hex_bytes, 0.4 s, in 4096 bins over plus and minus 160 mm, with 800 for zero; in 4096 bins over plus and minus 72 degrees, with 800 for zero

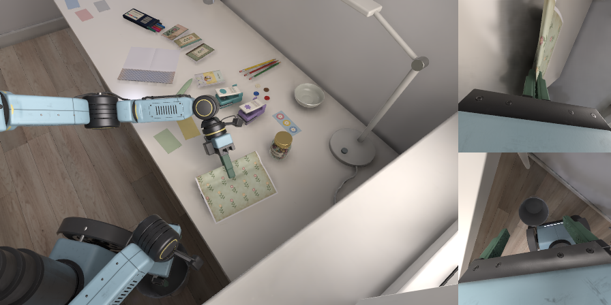R -124 766 144, 0 100 0, -18 0 -98, 110. L 32 726 379, 36 64 -68, 30 -77 -56, 2. Camera 758, 3 85 53, 100 -4 0

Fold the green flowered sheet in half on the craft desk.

8008008008008008000008087DE8018317FD7FBFFF
